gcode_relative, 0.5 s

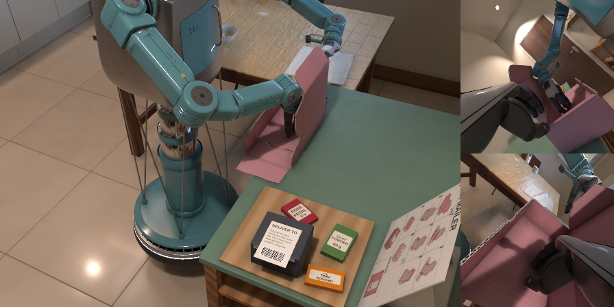R 445 -4 820, -2 -12 -99, 18 98 -12, 22, tips 15 28 125, 21 65 125, 4 65 125. L 463 176 911, 13 -61 -78, -15 77 -62, 21, tips 16 -29 124, 21 -63 125, 4 -66 125. Base. Camera 832 -1138 1780, -36 66 -66, 89 46 -2

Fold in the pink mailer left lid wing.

T1 G91 G1 X0.0 Y0.0 Z0.0 A0.0 B0.0 C0.0 S30.3
T2 G91 G1 X5.8 Y-51.4 Z15.4 A13.3 B2.9 C11.2 S22.0
T2 M100 (middle) -0.1 0.0 1.1
